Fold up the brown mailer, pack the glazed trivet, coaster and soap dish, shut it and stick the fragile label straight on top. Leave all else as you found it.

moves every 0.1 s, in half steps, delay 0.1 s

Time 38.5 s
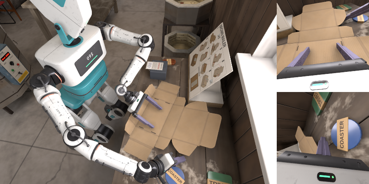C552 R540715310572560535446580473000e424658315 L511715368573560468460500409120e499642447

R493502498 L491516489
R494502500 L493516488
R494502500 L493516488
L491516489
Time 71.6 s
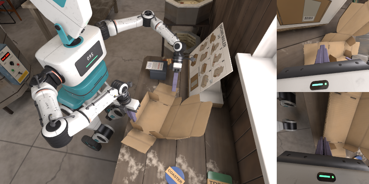C552 R478708362516598493588482457002e419632310 L540708410488577437487436425000e503640510

L559520455517482499500
L519516439512492498500
L480508439502498499500
R501500502500500500500 L443488464489500499500e497490518
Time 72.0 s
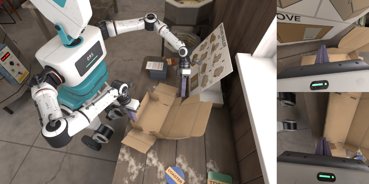C552 R478708362515599492588483456002e419632310 L552711401498583444497444417000e507639495

L416478484479502502500e486490564
L404484476474504503500e487504558
L419488463476502502500e490508537
L431498446486502502500e502502493
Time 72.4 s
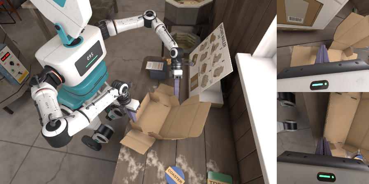C552 R478708362515599492588483455002e419631310 L539708396499575434498434425000e505637504

L446512436e511494460
L467522426
L485526429
L497520456
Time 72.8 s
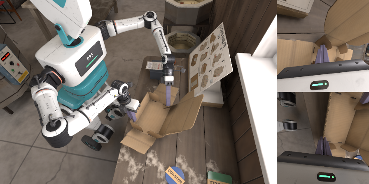C552 R478708362515598492588483456002e419632310 L527709382498571430497430429000e506637497

L501506483
hold
hold
hold
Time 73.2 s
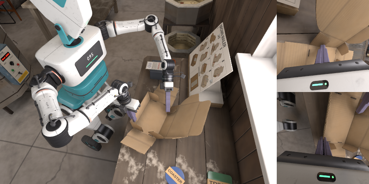C552 R478708362516598492588482456002e419631310 L527712376498571430497430429000e507639491

hold
hold
hold
hold
